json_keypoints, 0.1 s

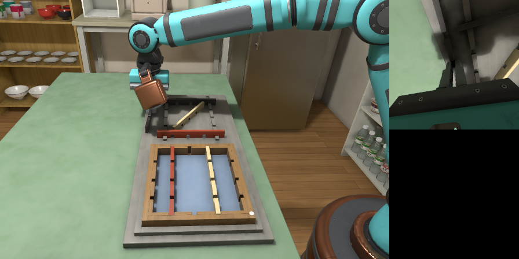R 888 42 836, 0 0 -100, -95 -30 0, 7. Camera 544 765 1264, 23 -81 -53, -96 -29 4
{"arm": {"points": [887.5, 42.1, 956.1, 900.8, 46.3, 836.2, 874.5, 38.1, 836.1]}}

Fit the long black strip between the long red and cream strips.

{"arm": {"points": [887.5, 41.9, 957.3, 897.2, 45.1, 837.3, 878.1, 39.1, 837.3]}}
